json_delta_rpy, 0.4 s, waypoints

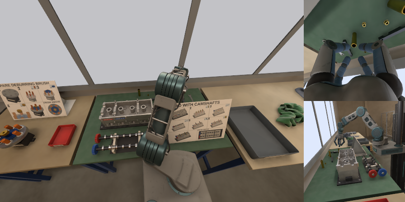R 590 -124 142, 26 -19 -95, 94 26 21, 41, tips 0 -30 157, 30 0 157, 0 30 157, -30 0 157. Base. Head -6 49. Camera 18 155 743, 66 -7 -75, -10 -99 0

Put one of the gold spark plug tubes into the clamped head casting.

{"arm": {"position": {"x": -1.1, "y": -0.2, "z": -17.6}, "rotation": {"roll": 2.0, "pitch": 0.2, "yaw": -6.0}, "grip": 0.25, "thumb": {"thumb_x": 0.0, "thumb_y": 0.1, "thumb_z": -0.1}, "index": {"index_x": 0.2, "index_y": 0.0, "index_z": -0.2}, "middle": {"middle_x": 0.0, "middle_y": 0.2, "middle_z": -0.2}, "ring": {"ring_x": -1.0, "ring_y": 0.0, "ring_z": 0.2}}, "base": {"forward": 0.2, "left": 0.0, "turn_left": 0.0}, "head": {"pan": -0.2, "tilt": 0.0}}
